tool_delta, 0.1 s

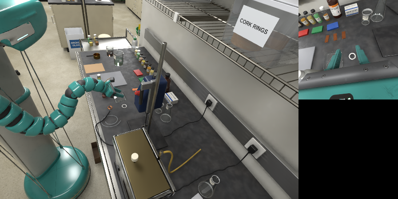R -106 751 845, 72 59 36, 45 0 -89, 44. Camera 1785, 8 68 73, 99 -12 0

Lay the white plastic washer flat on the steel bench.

done
